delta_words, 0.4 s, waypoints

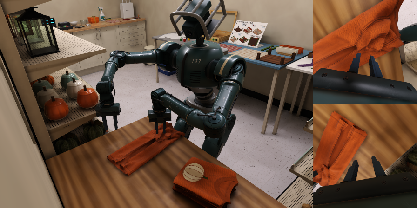R -262 619 892, 1 99 -13, -100 2 1, 39. L -15 673 917, 0 100 0, 100 0 3, 26. Base. Camera 1551, -3 49 87, 100 6 0

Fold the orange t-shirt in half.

R left 3 down 8 near 2 tipaway 3 cw 24 tipright 1 L left 20 up 10 near 39 ccw 8 open 3
